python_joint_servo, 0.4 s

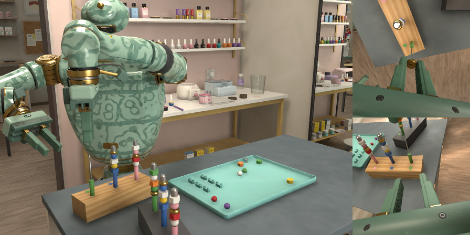R joints 85 39 -74 101 -110 43 -17, 602 -20 142, 39 77 -50, 89 -45 1, 30. L joints 114 3 -88 35 139 -126 -2, 662 104 195, -1 0 -100, 98 21 -1, 17. Torso joints 228. Base. Camera 1378 374 410, -97 -9 -23, -9 100 -1
right.servo_j([1.477, 0.673, -1.288, 1.768, -1.916, 0.748, -0.296])
right.gripper.move(0.030)
left.servo_j([1.982, 0.057, -1.533, 0.604, 2.420, -2.192, -0.028])
left.gripper.move(0.017)
torso.move(0.228)
base.move(0.000, 0.000, 0.000)

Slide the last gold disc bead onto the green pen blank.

left.servo_j([1.969, 0.039, -1.533, 0.578, 2.401, -2.175, -0.039])
left.gripper.move(0.000)
